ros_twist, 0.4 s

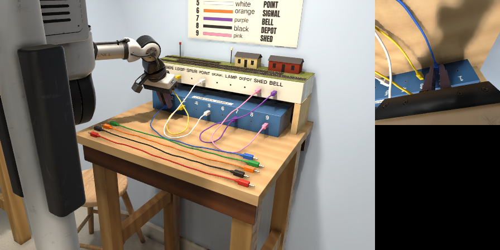R 796 194 44, 43 1 -90, -1 100 1, 11. Base. Camera -59 -447 407, 77 50 -38, 55 -84 1

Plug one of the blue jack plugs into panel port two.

twist: {linear: {x: 0.025, y: 0.000, z: -0.001}, angular: {x: 0.00, y: 0.00, z: 0.00}}
gripper: {position: 0.000}
cmd_vel: {linear: {x: 0.000, y: 0.000}, angular: {z: 0.000}}
